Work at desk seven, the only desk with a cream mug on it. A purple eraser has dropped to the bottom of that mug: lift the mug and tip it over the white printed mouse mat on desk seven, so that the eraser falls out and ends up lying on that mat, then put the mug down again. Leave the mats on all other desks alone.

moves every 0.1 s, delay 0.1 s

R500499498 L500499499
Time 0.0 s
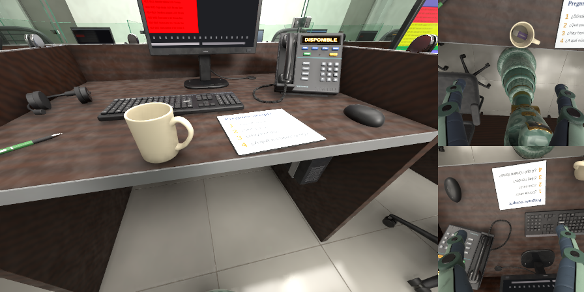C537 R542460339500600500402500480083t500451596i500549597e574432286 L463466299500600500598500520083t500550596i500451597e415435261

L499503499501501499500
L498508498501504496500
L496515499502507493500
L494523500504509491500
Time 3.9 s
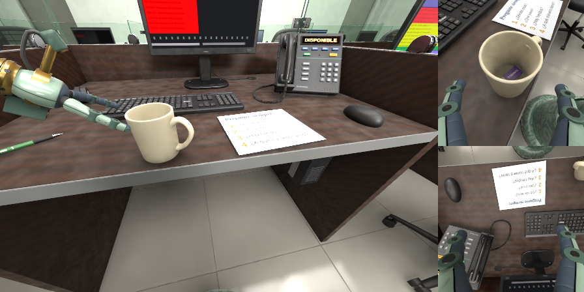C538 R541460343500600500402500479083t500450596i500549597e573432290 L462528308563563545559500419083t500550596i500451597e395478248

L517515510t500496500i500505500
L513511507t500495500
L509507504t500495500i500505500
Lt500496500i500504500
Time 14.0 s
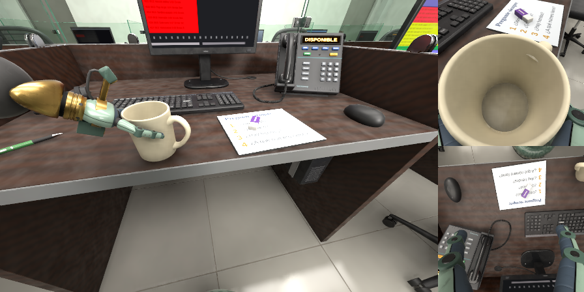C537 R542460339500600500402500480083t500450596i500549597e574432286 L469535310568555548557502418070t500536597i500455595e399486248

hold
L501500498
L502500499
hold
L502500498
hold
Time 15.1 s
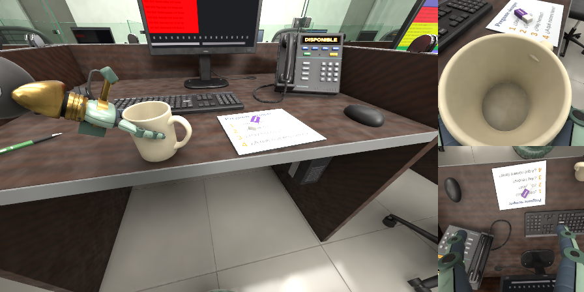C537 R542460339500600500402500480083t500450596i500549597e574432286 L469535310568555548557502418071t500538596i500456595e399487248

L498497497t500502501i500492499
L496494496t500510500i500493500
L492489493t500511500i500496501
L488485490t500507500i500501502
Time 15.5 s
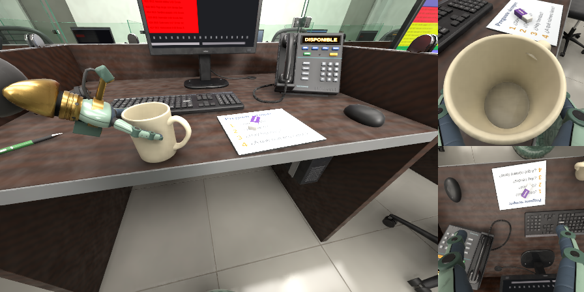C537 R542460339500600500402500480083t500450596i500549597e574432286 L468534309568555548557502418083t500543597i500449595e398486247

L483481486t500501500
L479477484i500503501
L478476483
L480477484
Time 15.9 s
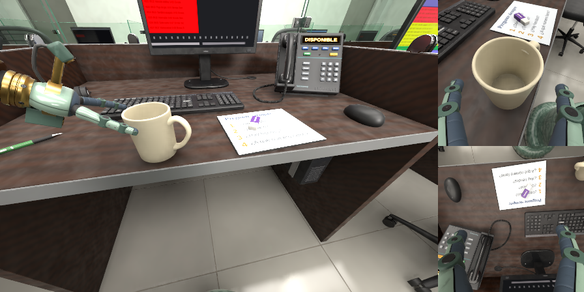C537 R542460339500600500402500480083t500450596i500549597e574432286 L459525303568555549557502418083t500550597i500450596e393478233

L485483488
L490489493
L495494496
hold
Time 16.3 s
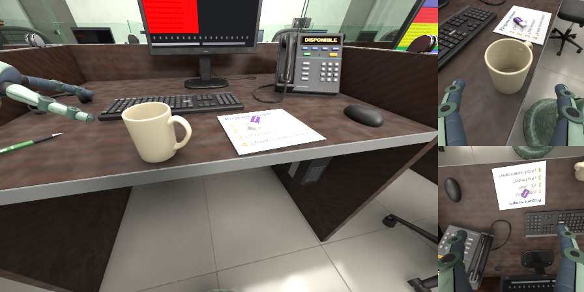C537 R542460340500600500402500480083t500450596i500549597e574432286 L453519299568555548557502418083t500550596i500450596e392476227

hold
hold
hold
hold
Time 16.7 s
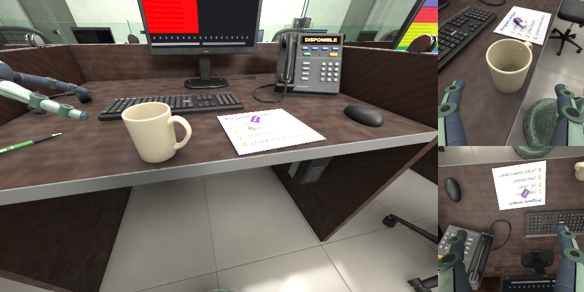C537 R542460340500600500402500480083t500450596i500549597e574432286 L453518299568555548557502418083t500550596i500450596e392476226

hold
hold
hold
hold
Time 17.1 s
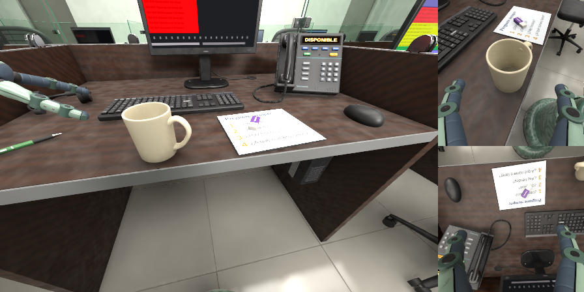C537 R542460340500600500402500480083t500450596i500549597e574432286 L453518299568555548557502418083t500550596i500450596e392476226

done
